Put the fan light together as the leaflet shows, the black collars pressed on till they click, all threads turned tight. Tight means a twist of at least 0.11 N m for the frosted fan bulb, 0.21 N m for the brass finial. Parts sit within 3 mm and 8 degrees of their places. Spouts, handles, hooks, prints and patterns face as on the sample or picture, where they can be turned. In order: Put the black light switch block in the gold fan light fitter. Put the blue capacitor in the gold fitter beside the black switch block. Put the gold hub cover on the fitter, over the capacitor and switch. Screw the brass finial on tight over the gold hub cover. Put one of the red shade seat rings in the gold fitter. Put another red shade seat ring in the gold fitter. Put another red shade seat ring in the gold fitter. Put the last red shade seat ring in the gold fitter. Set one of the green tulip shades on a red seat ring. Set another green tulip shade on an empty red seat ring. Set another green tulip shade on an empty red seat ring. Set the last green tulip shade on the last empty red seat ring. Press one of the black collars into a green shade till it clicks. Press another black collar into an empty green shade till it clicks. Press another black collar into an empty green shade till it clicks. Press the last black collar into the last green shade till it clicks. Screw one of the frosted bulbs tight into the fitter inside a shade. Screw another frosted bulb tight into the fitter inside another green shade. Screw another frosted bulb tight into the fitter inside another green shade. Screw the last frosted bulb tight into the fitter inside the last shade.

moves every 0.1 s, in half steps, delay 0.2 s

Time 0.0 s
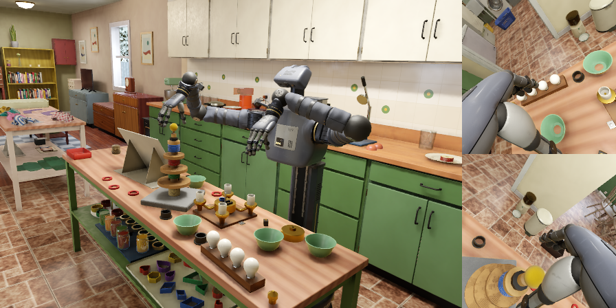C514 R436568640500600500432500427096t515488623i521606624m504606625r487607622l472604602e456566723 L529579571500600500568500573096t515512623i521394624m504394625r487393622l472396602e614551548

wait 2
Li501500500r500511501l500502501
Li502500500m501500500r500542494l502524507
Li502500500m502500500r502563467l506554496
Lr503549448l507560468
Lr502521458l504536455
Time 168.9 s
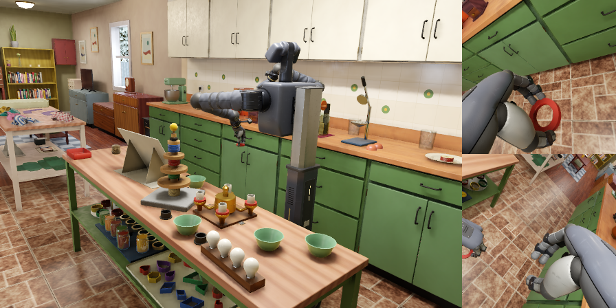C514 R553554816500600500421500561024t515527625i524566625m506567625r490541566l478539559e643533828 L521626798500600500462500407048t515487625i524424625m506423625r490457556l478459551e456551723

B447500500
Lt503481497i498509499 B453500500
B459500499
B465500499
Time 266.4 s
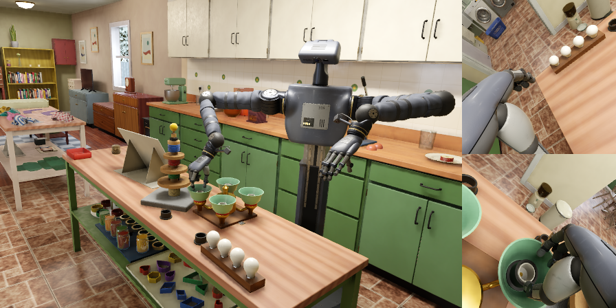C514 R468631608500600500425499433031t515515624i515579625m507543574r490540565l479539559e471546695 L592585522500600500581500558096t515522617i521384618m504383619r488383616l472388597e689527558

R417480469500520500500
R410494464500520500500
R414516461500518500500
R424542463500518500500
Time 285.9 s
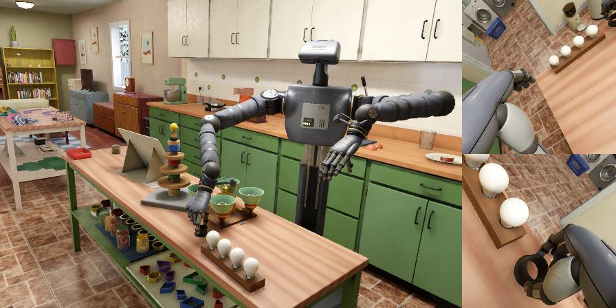C514 R478648545500600500462500408024t515519624i515572625m507544564r490540558l479539553e477567641 L592586522500600500581500558096t515522617i521384618m504383619r488383616l472388597e689527558

R530414555e474454555
R539436569e478462559
R545458580
R547486584
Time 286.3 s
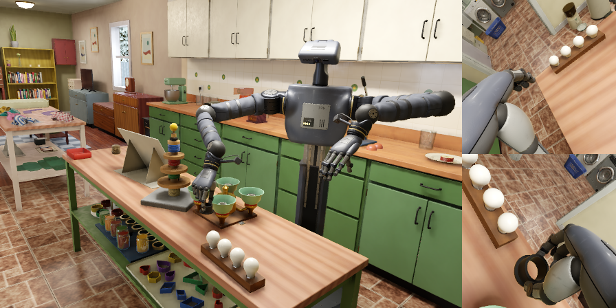C514 R482628553499600500462500408025t515519624i515572625m507545562r490542556l478541551e471558651 L592586522500600500581500558096t515522617i521384618m504383619r488383616l472388597e689527558

R545506580
R539516567
R528518547
R517522527
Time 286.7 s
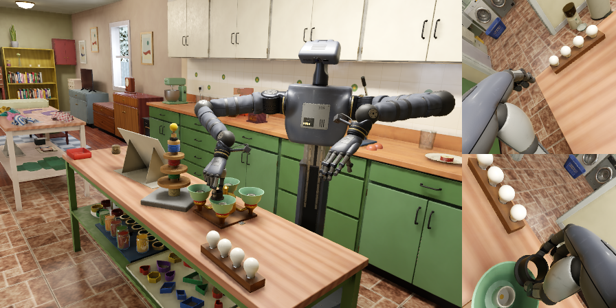C514 R492624570499600500462500408025t515519624i515572625m507545562r490542556l478541551e468555664 L592586522500600500581500558096t515522617i521384618m504383619r488383616l472388597e689527558

R511524516
R504514506
hold
hold
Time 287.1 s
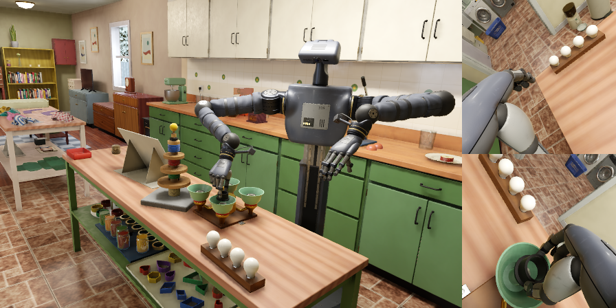C514 R496628578500600500462500408025t515519624i515572625m507545562r490542556l478541551e468556668 L592586522500600500581500558096t515522617i521384618m504383619r488383616l472388597e689527558

R500500500
R498504500
R498508500
R500510500
R500510498
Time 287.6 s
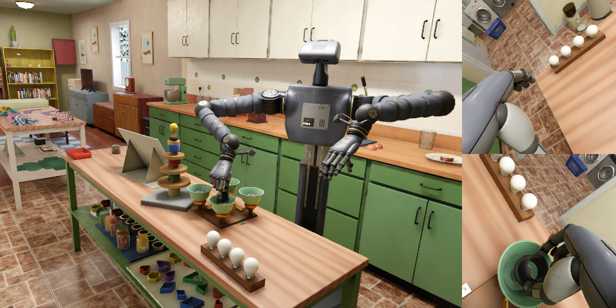C514 R496629578500600500462500408025t515519624i515572625m507545562r490542556l478541551e468556668 L592586522500600500581500558096t515522617i521384618m504383619r488383616l472388597e689527558

R500510498
R500512500
R500512500
R500510500
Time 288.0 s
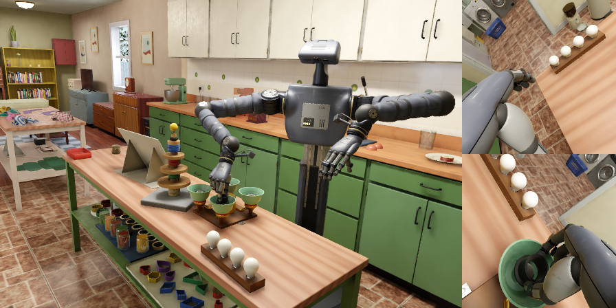C514 R496631578500600500462500408025t515519624i515572625m507545562r490542556l478541551e469557668 L592586522500600500581500558096t515522617i521384618m504383619r488383616l472388597e689527558

R500510500
R500510502
R500510502
R500510500
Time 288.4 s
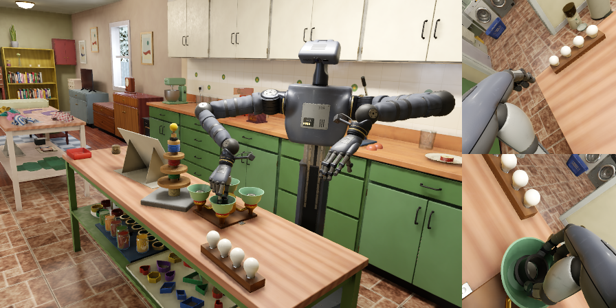C514 R496634577500600500462500408025t515519624i515572625m507545562r490542556l478541551e469558667 L592586522500600500581500558096t515522617i521384618m504383619r488383616l472388597e689527558

R500510500
R500510500
R500510500
R500510500
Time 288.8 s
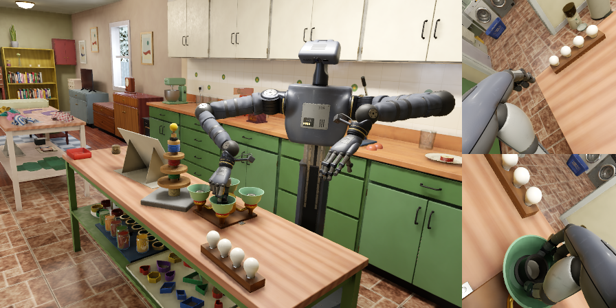C514 R496636578500600500462500408025t515519624i515572625m507545562r490542556l478541551e469559667 L592586522500600500581500558096t515522617i521384618m504383619r488383616l472388597e689527558

R500510500
R500510500
R500510500
R502510500
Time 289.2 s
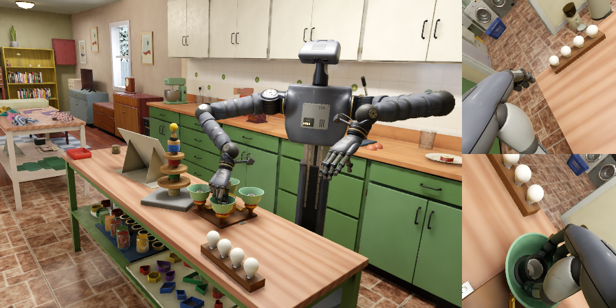C514 R496638578500600500462500408025t515519624i515572625m507545562r490542556l478541551e469560666 L592586522500600500581500558096t515522617i521384618m504383619r488383616l472388597e689527558

R502506500
hold
hold
R500504500t503528493i503474492m500500502r500500501l500501501
Rt505543483i506459482
